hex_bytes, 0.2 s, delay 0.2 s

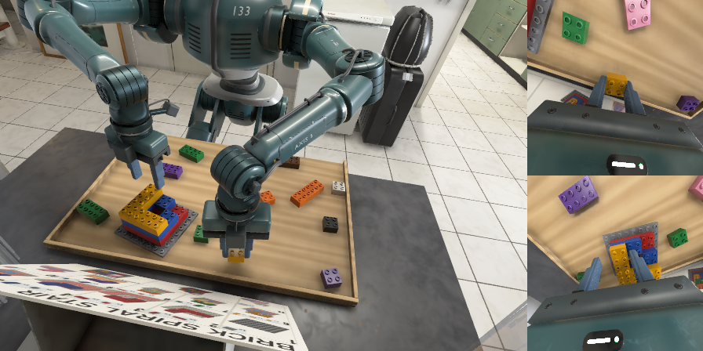R -213 445 441, 0 100 0, 91 0 -42, 50. L -13 488 300, 1 100 0, 100 -1 1, 31. Base. Camera 549, 6 69 72, 100 -8 0

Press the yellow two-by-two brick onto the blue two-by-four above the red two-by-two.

A5D78486E7FA80184054A8B860B7297F97FA95DD71800800800
